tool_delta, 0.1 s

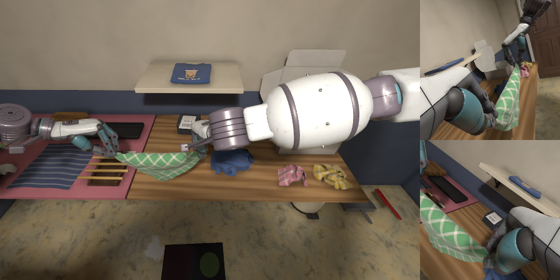R -34 470 441, -10 99 9, -29 -12 95, 0, tips 20 49 154, 30 65 155, 6 61 155. L -335 468 442, 42 91 1, -76 35 -54, 0, tips 20 -49 153, 30 -60 154, 6 -63 154. Base. Head 0 43. Camera 1504, 0 68 73, 100 0 0

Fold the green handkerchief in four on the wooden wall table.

R507474518499500500500t502517494i499488495m500496498 L516524516493496500500t504484495i499509496m500505498 B500500500 E499500
